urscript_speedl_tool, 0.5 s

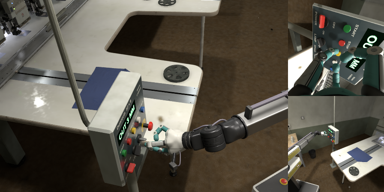R -57 840 696, -88 39 28, -28 -89 36, 9, tips 0 0 147, 16 10 108, -16 9 109. Camera 1155, -6 66 75, 100 9 0

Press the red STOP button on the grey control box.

speedl(in_tool([-0.002, -0.050, -0.116, 0.00, 0.01, 0.00]), a=5)
rq_move(238)
set_thumb([0.000, 0.000, 0.000])
set_index([0.000, 0.000, 0.000])
set_middle([0.000, 0.000, 0.000])
